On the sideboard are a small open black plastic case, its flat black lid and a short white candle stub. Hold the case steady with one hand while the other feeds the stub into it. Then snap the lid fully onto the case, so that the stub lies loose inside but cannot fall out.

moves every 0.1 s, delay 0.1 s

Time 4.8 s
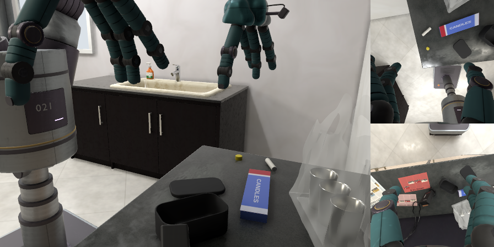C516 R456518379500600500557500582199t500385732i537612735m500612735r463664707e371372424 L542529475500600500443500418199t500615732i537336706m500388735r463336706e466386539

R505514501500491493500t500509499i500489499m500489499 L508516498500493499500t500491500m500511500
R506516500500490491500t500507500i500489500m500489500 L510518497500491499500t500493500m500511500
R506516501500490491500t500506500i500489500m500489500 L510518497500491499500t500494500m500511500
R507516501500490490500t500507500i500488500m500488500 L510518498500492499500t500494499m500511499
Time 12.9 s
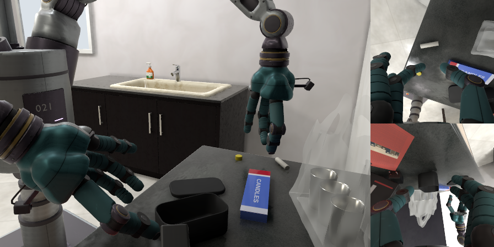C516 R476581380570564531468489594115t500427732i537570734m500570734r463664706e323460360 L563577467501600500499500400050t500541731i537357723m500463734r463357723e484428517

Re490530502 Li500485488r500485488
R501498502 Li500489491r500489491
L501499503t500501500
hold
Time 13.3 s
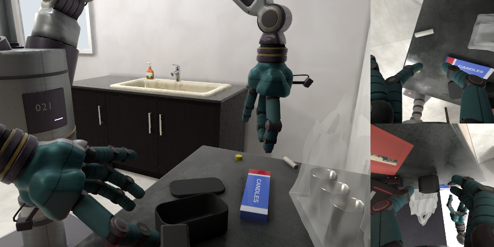C516 R476584380573561532468489594115t500427732i537570734m500570734r463664706e316476361 L561576465500600500496500400058t500544732i537336707m500458735r463336707e483425516

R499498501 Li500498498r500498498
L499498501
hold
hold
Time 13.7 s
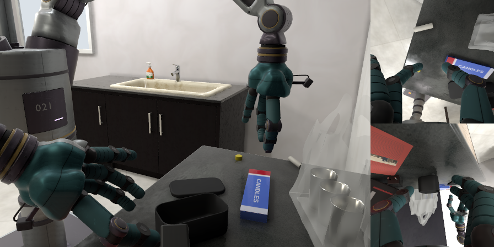C516 R476584380573561532468489594115t500427732i537570734m500570734r463664706e316475361 L561576465500600500496500400059t500545732i537338709m500458735r463338709e483425517

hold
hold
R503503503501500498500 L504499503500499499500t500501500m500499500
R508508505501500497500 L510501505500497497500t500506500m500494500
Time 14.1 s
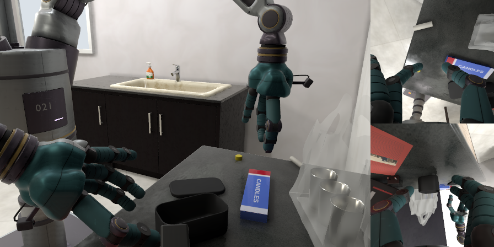C516 R476584380573560532468489594115t500427732i537570734m500570734r463664706e316476361 L561576465500600500496500400059t500545732i537338709m500458735r463338709e483425517

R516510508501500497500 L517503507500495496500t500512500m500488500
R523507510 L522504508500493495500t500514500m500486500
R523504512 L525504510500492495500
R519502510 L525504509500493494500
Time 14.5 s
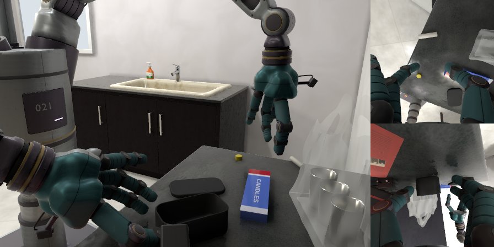C516 R484588383575557534467488594115t500427732i537570734m500570734r463664706e320485362 L569578468505600501505500400083t500557732i537338709m500445735r463338709e484427516

R513500508 L524504509501493494500
R508499505t500502500i500497500m500497500 L523505508501493494500
R504498502t500508500i500491500m500491500 L523506507500495494500
Rt500512500i500488500m500488500 L522509508500497495500
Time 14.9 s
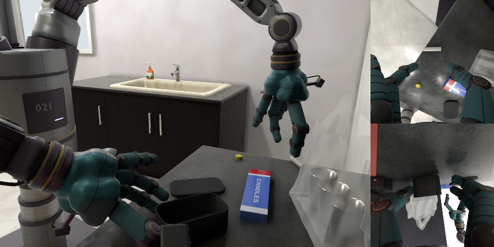C516 R490589386575557533467489594113t500427732i537569734m500569734r463664706e326485362 L580580471512599502516500401089t500560732i537338709m500442735r463338709e485433514

R499498501t500511500i500488500m500488500 L519509508
Rt500511500i500488500m500488500 L514509506500499498500
Rt500512500i500488500m500488500 L511507504
Rt500512500i500495500m500495500 L506504502
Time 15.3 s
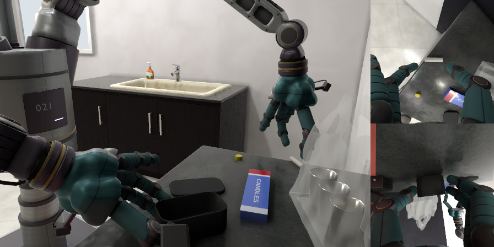C516 R490589386575558533468489594085t500441732i537553734m500553734r463664706e327485362 L588585474514599503519500402089t500560732i537338709m500442735r463338709e487442514

Rt500500499i500495500m500501500 L502501502
Rt500502499i500498500m500497500r500499501 L500499502
Rt500505499i500495499m500493499r500494505
R500498501t500510499i500494499m500491499r500490508
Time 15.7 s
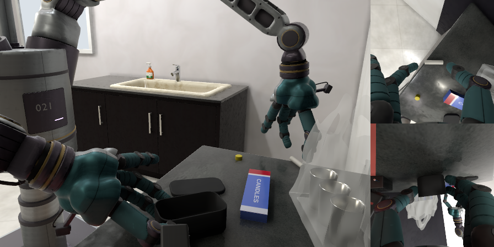C516 R490589386575558533468489594082t500442732i537550735m500553735r463664707e327485362 L590586474515599503518500402089t500560732i537338709m500442735r463338709e488445515

Ri500493499r500490508
Rt500510498r500490508
Rr500490507 Lm500501500
Rr500489507 L499500500
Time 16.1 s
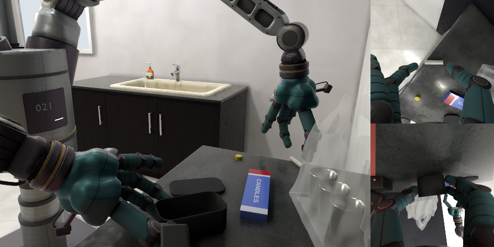C516 R490589386575557533468489594081t500444732i537549734m500553735r463651717e327485362 L590586474515599503518500402089t500560732i537338709m500442735r463338709e488444515

Rm500491499r500489507 L500503500
Rr500489506 L500505501
Rr500489506 L500504501
Rr500489506 L500503501
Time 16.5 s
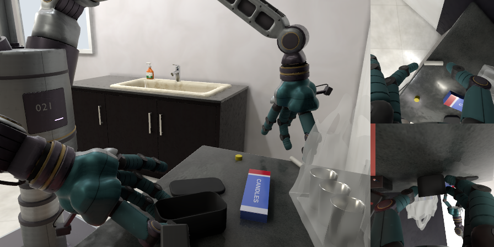C516 R490589386575558533468489594080t500444732i537549734m500553735r463637726e327485362 L590588474515599503518500402089t500560732i537338709m500443735r463338709e488446514

Rr500490505 L500503500
L500504501
L499504501
L499504501
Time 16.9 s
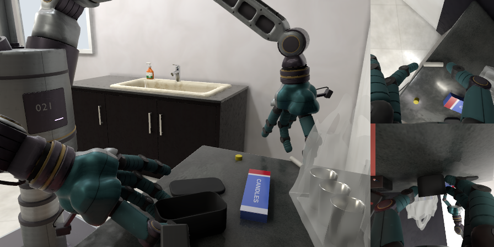C516 R490589386575558533468489594080t500444732i537549735m500553735r463626731e327485362 L590590474515599503518500402089t500560732i537338709m500443735r463338709e489449514

L499503500
L499503500
L499503501
L499504501
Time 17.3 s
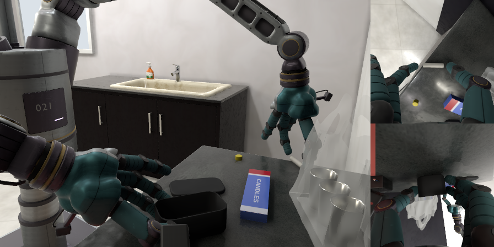C516 R490589386575558533468489594080t500444732i537549735m500553735r463625731e327485362 L590593473515599503518500402089t500560732i537338709m500443735r463338709e489451514

L499504501
L499504501
L499498501
hold
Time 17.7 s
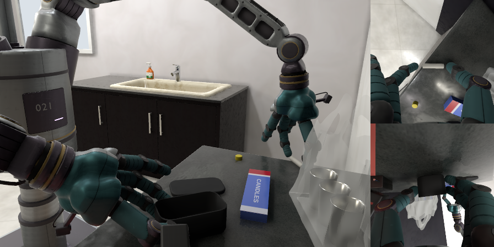C516 R490589386575557533468489594080t500444732i537549735m500553735r463625732e327485362 L590594473515599502518499402088t500560732i537338709m500443735r463338709e489452514

L499498501
hold
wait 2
Lt500498500i500498498m500502500r500498498
Lt500493500m500507500
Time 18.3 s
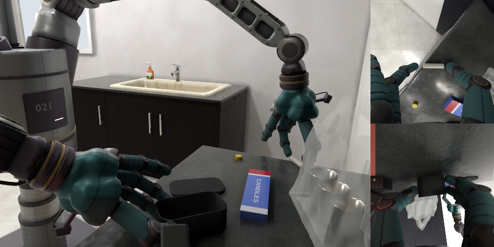C516 R490589386575557533468489594080t500444732i537549735m500553735r463625732e327485362 L590594474515599503518500402089t500560732i537338709m500443735r463338709e489452514

Lt500488500m500512500
Lt500488500m500512500
Lt500498499m500503499
Lt500494499i500500499m500508498r500500499
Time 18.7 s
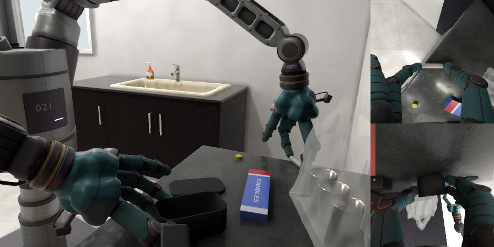C516 R490589386575557533468489594080t500444732i537549735m500553735r463625732e327485362 L590594473515599503518500402068t500550732i537339710m500454735r463339710e489452514

Lt500492498i500505504m500513497r500505504
Lt500490498i500509507m500514497r500509507
Lt500490498i500508506r500508506
Li500506504r500506504
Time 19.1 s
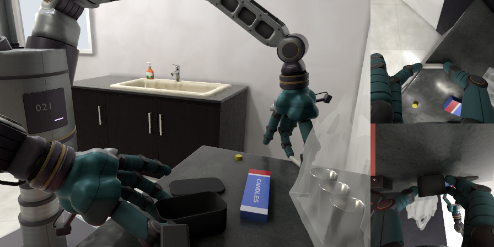C516 R490589386575557533468489594080t500444732i537549735m500553735r463625732e327485362 L590594474515599503518500402065t500549731i537352720m500456734r463352720e489452514

Li500503502r500503502
hold
hold
R484493494500501500500 L499487501i500497498r500497498
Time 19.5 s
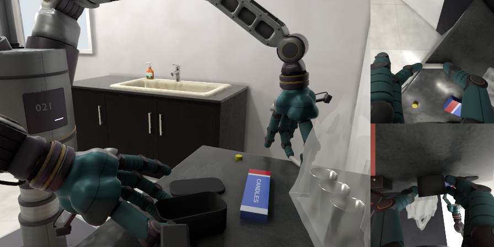C516 R490589386575557533468489594080t500444732i537549735m500553735r463625732e327485362 L590594474515599503518500402064t500549731i537361726m500456734r463361726e489452514

R468490487500503500500 L498474501
R460495483500504499500 L493457498500502500500
R464504486500503499500 L485452494500505501500
R478506491 L474461485501509501500
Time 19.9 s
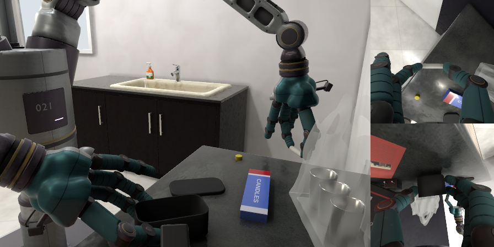C516 R477588381576558529472489595081t500444732i537549734m500553735r463625732e316481361 L589582473516599502516499401064t500549731i537361726m500456734r463361726e487443514

L463476477502513502500
L456487473502516503500
L454490473502516504500
L453491473502516504500
